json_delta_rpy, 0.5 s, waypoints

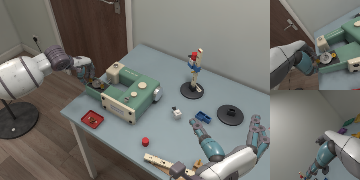R 709 -153 451, 87 47 -15, 49 -86 13, 119, tips 21 -14 152, 30 130 154, 6 130 155. L 870 534 108, 4 0 -100, -98 -20 -3, 25, tips 21 -37 153, 34 -85 155, 9 -79 154. Base. Camera 314 -180 931, 55 41 -72, 58 -82 -2

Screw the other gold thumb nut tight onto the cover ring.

{"right": {"position": {"x": 1.8, "y": -1.4, "z": -1.2}, "rotation": {"roll": 0.1, "pitch": 0.1, "yaw": 0.0}}, "left": {"position": {"x": 20.8, "y": 5.5, "z": -0.8}, "rotation": {"roll": 0.1, "pitch": 0.4, "yaw": -0.3}, "grip": 0.18, "thumb": {"thumb_x": 1.0, "thumb_y": 0.0, "thumb_z": 0.0}, "index": {"index_x": -1.0, "index_y": 6.9, "index_z": -1.2}, "middle": {"middle_x": 0.0, "middle_y": -0.1, "middle_z": 0.0}}, "base": {"forward": -0.1, "left": -0.3, "turn_left": 0.0}}
